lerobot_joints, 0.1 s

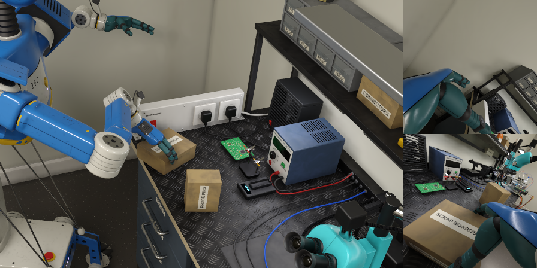R joints 68 29 -83 114 29 -100 144, 499 31 833, 23 28 -93, 78 -62 0, 96, tips 16 -22 117, 21 119 116, 4 119 118. L joints -44 33 47 142 72 -34 88, 377 434 1050, 81 -58 -7, -56 -80 21, 96, tips 15 12 123, 21 -106 124, 4 -106 125. Torso joints 565. Base. Camera 613 -1407 2008, 1 80 -60, 99 5 9
{"right_j1.pos": 68.2, "right_j2.pos": 28.7, "right_j3.pos": -83.2, "right_j4.pos": 114.1, "right_j5.pos": 29.4, "right_j6.pos": -99.9, "right_j7.pos": 144.0, "right_grip.pos": 100, "right_thumb_x.pos": 16.1, "right_thumb_y.pos": -22.4, "right_thumb_z.pos": 117.3, "right_index_x.pos": 21.1, "right_index_y.pos": 119.2, "right_index_z.pos": 115.5, "right_middle_x.pos": 3.8, "right_middle_y.pos": 119.0, "right_middle_z.pos": 118.1, "left_j1.pos": -43.8, "left_j2.pos": 33.4, "left_j3.pos": 47.3, "left_j4.pos": 141.5, "left_j5.pos": 71.6, "left_j6.pos": -34.2, "left_j7.pos": 87.7, "left_grip.pos": 100, "left_thumb_x.pos": 15.1, "left_thumb_y.pos": 11.9, "left_thumb_z.pos": 123.1, "left_index_x.pos": 21.2, "left_index_y.pos": -105.6, "left_index_z.pos": 124.3, "left_middle_x.pos": 4.1, "left_middle_y.pos": -106.2, "left_middle_z.pos": 125.3, "t1.pos": 564.6, "forward.pos": 0.0, "left.pos": 0.0, "turn_left.pos": 0.0}

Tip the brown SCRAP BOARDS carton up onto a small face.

{"right_j1.pos": 69.7, "right_j2.pos": 34.6, "right_j3.pos": -83.6, "right_j4.pos": 114.6, "right_j5.pos": 29.9, "right_j6.pos": -89.0, "right_j7.pos": 134.0, "right_grip.pos": 100, "right_thumb_x.pos": 15.7, "right_thumb_y.pos": 9.0, "right_thumb_z.pos": 125.0, "right_index_x.pos": 20.5, "right_index_y.pos": 94.3, "right_index_z.pos": 123.5, "right_middle_x.pos": 4.3, "right_middle_y.pos": 98.8, "right_middle_z.pos": 122.4, "left_j1.pos": -43.9, "left_j2.pos": 33.3, "left_j3.pos": 47.3, "left_j4.pos": 141.6, "left_j5.pos": 71.6, "left_j6.pos": -34.2, "left_j7.pos": 87.6, "left_grip.pos": 100, "left_thumb_x.pos": 15.1, "left_thumb_y.pos": 11.9, "left_thumb_z.pos": 123.1, "left_index_x.pos": 21.2, "left_index_y.pos": -105.6, "left_index_z.pos": 124.3, "left_middle_x.pos": 4.1, "left_middle_y.pos": -106.1, "left_middle_z.pos": 125.3, "t1.pos": 564.8, "forward.pos": 0.1, "left.pos": 0.0, "turn_left.pos": 0.0}
